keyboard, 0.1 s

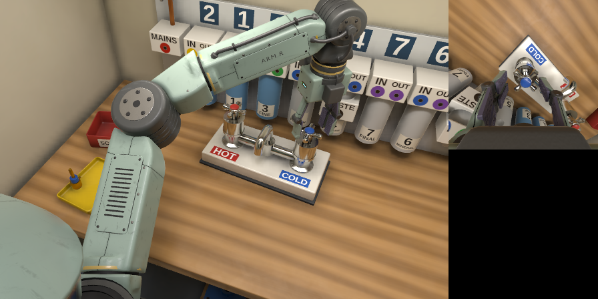R 195 529 579, 0 100 0, -94 0 -33, 60. Camera 689, 1 72 69, 100 -1 0

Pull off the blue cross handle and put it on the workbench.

> d1 f2
